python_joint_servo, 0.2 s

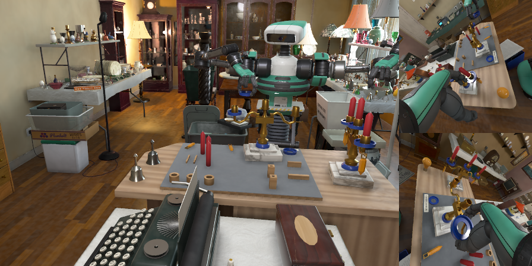R joints 111 63 -91 104 110 -67 -15, 472 -179 318, 2 -2 -100, 55 84 -1, 61, tips 15 11 124, 24 86 125, 6 87 125, -10 43 56, -22 42 51. L joints 106 80 -75 85 117 -95 -44, 423 414 372, -2 3 -100, -53 85 4, 76, tips 15 -1 124, 24 -92 125, 6 -93 125, -10 -40 66, -21 -39 59. Torso joints 346. Base. Camera 1972 -55 609, -92 -22 -32, -23 97 0
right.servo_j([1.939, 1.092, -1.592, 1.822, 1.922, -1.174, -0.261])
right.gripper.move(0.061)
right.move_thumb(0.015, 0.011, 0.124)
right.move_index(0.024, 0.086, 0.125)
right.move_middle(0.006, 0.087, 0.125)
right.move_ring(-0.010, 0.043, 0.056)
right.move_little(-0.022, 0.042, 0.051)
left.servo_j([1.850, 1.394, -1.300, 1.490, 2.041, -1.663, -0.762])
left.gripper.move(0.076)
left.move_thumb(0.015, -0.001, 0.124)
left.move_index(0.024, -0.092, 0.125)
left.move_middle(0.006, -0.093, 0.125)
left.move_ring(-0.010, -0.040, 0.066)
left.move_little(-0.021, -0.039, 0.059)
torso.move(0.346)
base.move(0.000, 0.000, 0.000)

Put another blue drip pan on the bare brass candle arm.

right.servo_j([1.954, 0.961, -1.622, 1.808, 1.879, -1.115, -0.142])
right.gripper.move(0.046)
right.move_thumb(0.017, 0.028, 0.123)
right.move_index(0.023, 0.071, 0.124)
right.move_middle(0.006, 0.085, 0.125)
right.move_little(-0.021, 0.041, 0.051)
left.servo_j([1.851, 1.395, -1.300, 1.490, 2.042, -1.663, -0.763])
left.move_thumb(0.015, -0.002, 0.124)
